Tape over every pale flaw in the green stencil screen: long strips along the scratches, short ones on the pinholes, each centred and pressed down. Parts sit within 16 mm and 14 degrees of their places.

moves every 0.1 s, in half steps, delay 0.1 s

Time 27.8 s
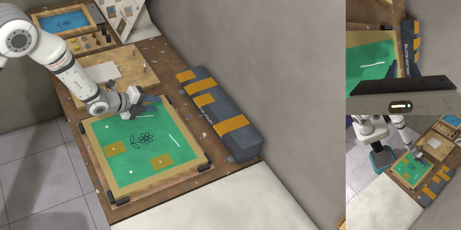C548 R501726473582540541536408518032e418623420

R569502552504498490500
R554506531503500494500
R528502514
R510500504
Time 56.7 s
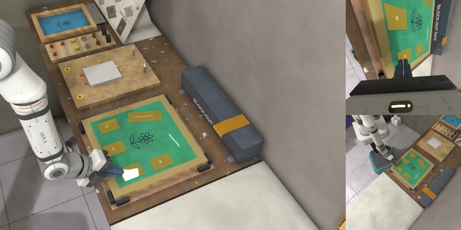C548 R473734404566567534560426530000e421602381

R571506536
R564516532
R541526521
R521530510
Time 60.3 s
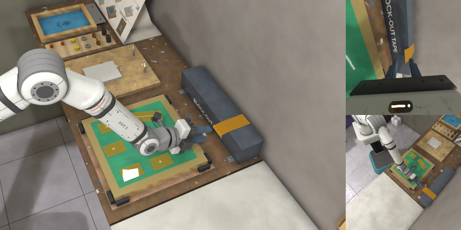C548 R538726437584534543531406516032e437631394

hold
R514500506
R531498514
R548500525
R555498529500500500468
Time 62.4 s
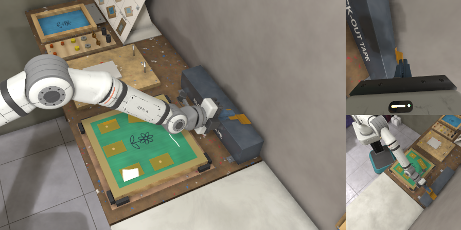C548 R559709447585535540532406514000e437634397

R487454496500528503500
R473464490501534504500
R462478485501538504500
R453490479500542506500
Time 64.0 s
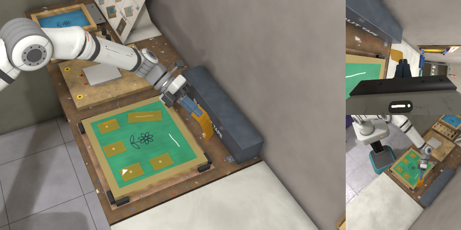C548 R528705435571547447536412470000e423630419

R456530485501540504500
R460528486501534504500
R465526487501526504500
R475516492500516503500
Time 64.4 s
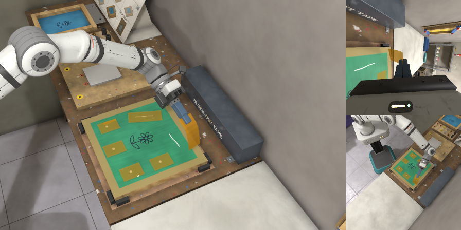C548 R520711432553550432530413460000e424637422

R487508496499508501500
hold
hold
hold
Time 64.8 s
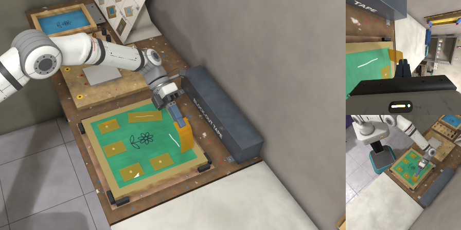C548 R517713432549550429529413459000e425639423

R492522509503500500500
R480548520506502503500
R470560535509500506500
R468556544510500507500
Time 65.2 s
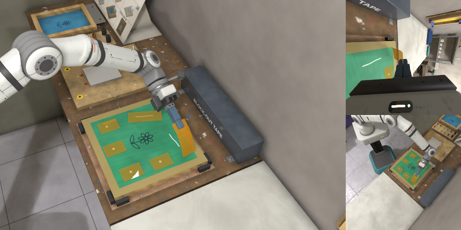C548 R515719434548552430529415457000e424642425

R468552544511500508500
R473556538513500510500
R479552533513500507500
R483548526510500507500
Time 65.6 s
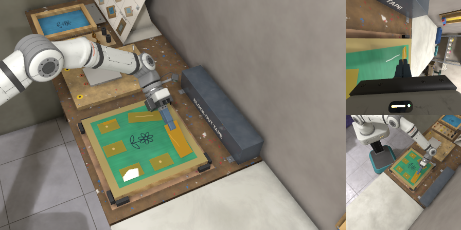C548 R509731443545561434534421450000e423647429

R489534517507500504500
R493524510503500503513
R497512503
hold
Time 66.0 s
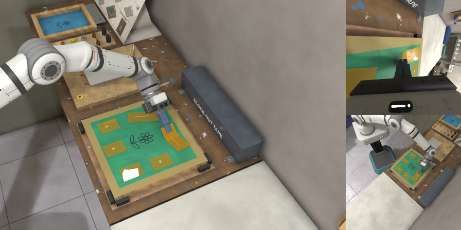C548 R507737446543564436536423447007e423650430

hold
R494506506
R489502514
R482498524
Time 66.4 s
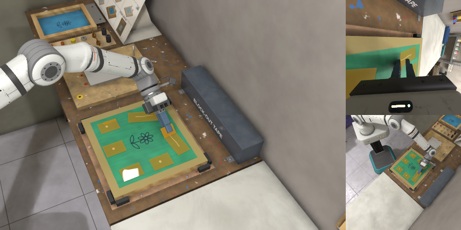C548 R507736446543564436536423447012e423650430

R475498537
R475498537
R485498524
R493498510
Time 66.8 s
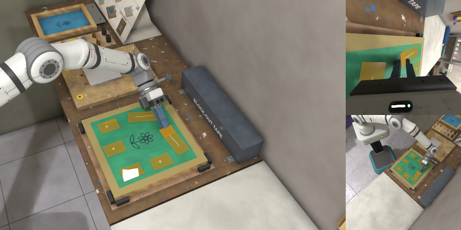C548 R503736452543564437536423447013e420651433

hold
hold
R504490493500500500487
R513484484
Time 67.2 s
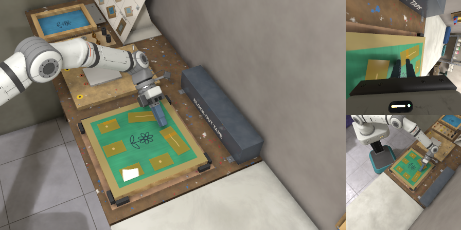C548 R502736453543564437536423447013e420651433

R527484465
R537492446
R542504438
R537516443
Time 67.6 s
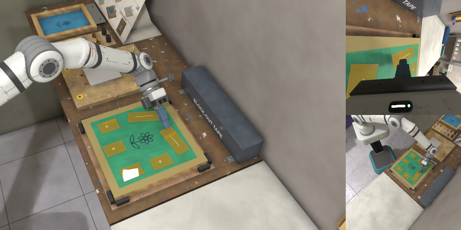C548 R508733444543564437536423447000e424648428

R525526463
R513530482
R503522497
R501510499
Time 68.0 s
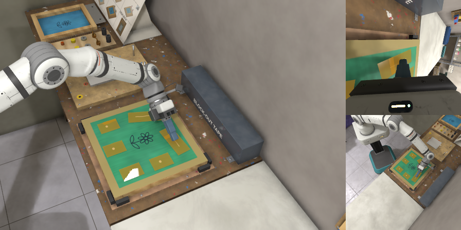C548 R513738438543564437536423447000e426650425

R504496493
R513482482
R530480456
R541490439
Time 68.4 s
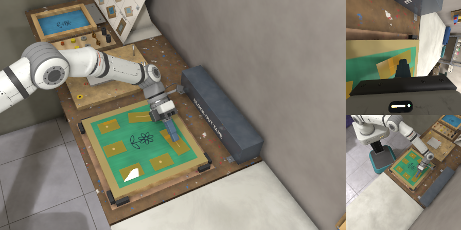C548 R514736435543564437536423447000e428648423

R535516448
R521528470
R507522490
R500512497
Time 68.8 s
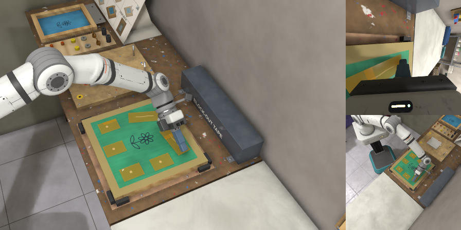C548 R520738427543564437536423447000e431650419

R494512506
R486510517
R475510534
R468512547
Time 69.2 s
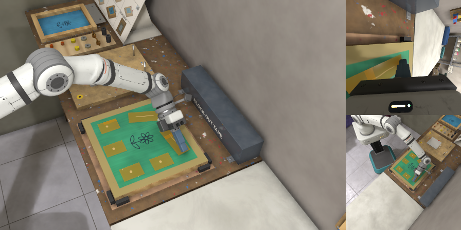C548 R520737428544563436535423448000e430650421

R462512555
R462512555
R462512555
R462512555
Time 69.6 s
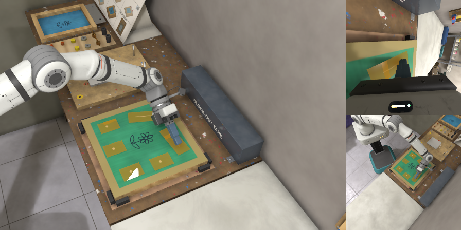C548 R514737436544562435535422448000e427651426

R462512555
R461512554
R461512554
R462512552
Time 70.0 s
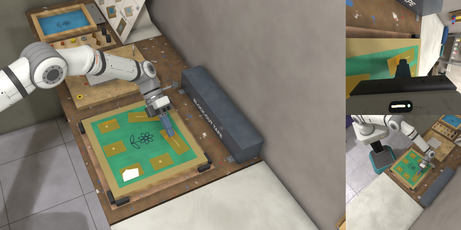C548 R508737445544562435535422448000e423652430

R473512538
hold
hold
hold
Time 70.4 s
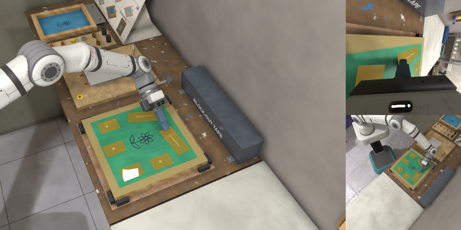C548 R505738449544563436535422448000e422653432

R492482511
R492450511504500501540
R493416513504500501540
R492400509501500501540
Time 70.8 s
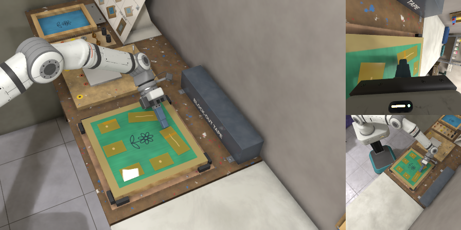C548 R504732451544564436535423447002e420646431

R492400514501500501540
R489408517500500500540
R489424514500500500540
R492444511500500500540
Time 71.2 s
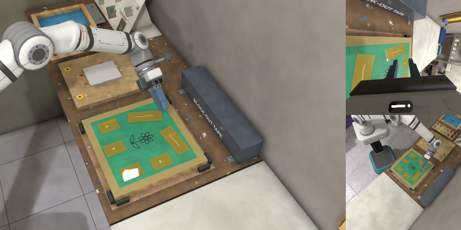C548 R502712454543564437536423447038e416635430

R496470507500500500540
R500490503500500500540
R499500499499500501540
R499500499500500500540
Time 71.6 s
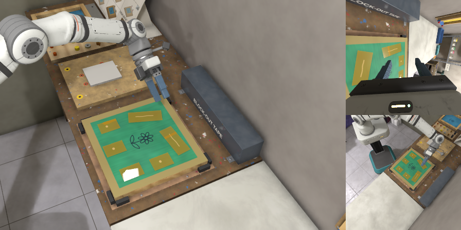C548 R501706455543565437536424447074e415633430

R500500500
hold
hold
hold
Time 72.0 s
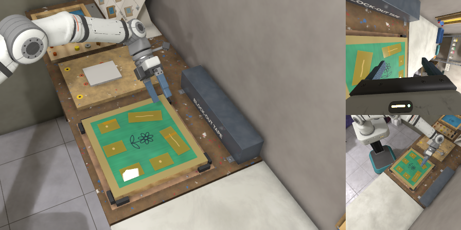C548 R501706455543565437536424447110e415633430

hold
hold
hold
hold
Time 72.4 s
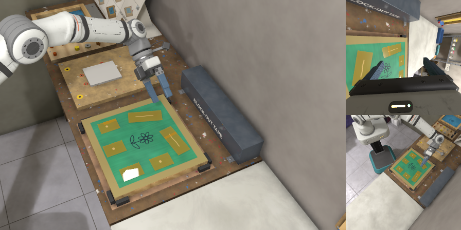C548 R501706455543565437536424447110e415633430

hold
hold
hold
hold
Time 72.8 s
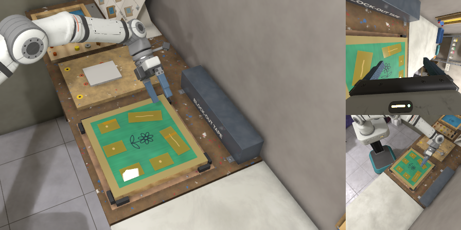C548 R501706455543565437536424447110e415633430

done
